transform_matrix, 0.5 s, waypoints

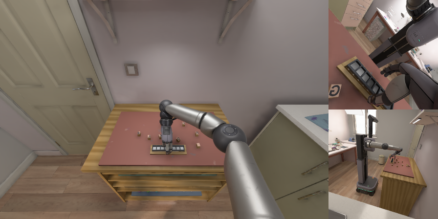R 472 -23 917, 0 0 -100, -100 0 0, 59, tips 13 4 105, 20 74 106, 5 79 105, -8 34 55. Base. Head 0 40. Camera 136 -1 1441, 76 0 -64, 0 -100 0
matrix: -0.003 -1.000 0.002 0.472 -1.000 0.003 0.001 -0.023 -0.001 -0.002 -1.000 0.917; gripper: 0.059; thumb: 0.013 0.004 0.105; index: 0.020 0.074 0.106; middle: 0.005 0.079 0.105; ring: -0.008 0.034 0.055
base: 0.000 0.000 0.000
head: 0.000 0.699

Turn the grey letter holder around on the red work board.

matrix: -0.005 -1.000 -0.004 0.472 -1.000 0.005 0.002 -0.023 -0.002 0.004 -1.000 0.891; gripper: 0.029; thumb: 0.012 0.019 0.105; index: 0.020 0.059 0.106; middle: 0.005 0.059 0.106; ring: -0.008 0.034 0.054
head: 0.001 0.700
